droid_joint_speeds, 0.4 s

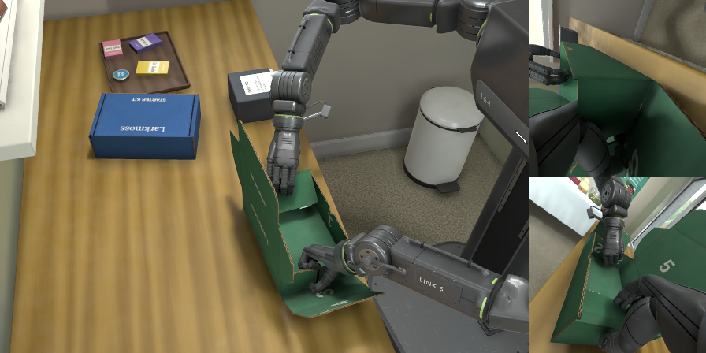R joints 77 51 -92 100 95 -37 -22, 529 -115 68, 6 11 -99, 44 89 13, 44, tips 12 11 104, 18 67 106, 4 68 106, -10 69 102, -23 70 92. L joints 69 41 -91 97 58 -37 -37, 569 95 8, 58 14 -80, -1 99 17, 0, tips 11 -27 92, 17 -38 87, 5 -38 53, -9 -37 47, -18 -35 43. Torso joints 706. Base. Camera 857 609 958, -24 -63 -74, -94 34 1

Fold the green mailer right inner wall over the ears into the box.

[-0.13, -0.10, 0.13, -0.20, 0.33, -0.22, -0.99, 0.58, 0.002, 0.013, -0.003, 0.000, -0.005, -0.002, 0.000, 0.000, 0.000, 0.000, -0.003, 0.000, 0.000, -0.010, 0.000, 0.00, 0.00, 0.00, 0.00, 0.00, 0.00, 0.00, 1.00, 0.000, 0.000, 0.000, 0.000, 0.000, 0.000, 0.000, 0.000, 0.000, 0.000, 0.000, 0.000, 0.000, 0.000, 0.000, 0.000, 0.000, 0.000, 0.000]
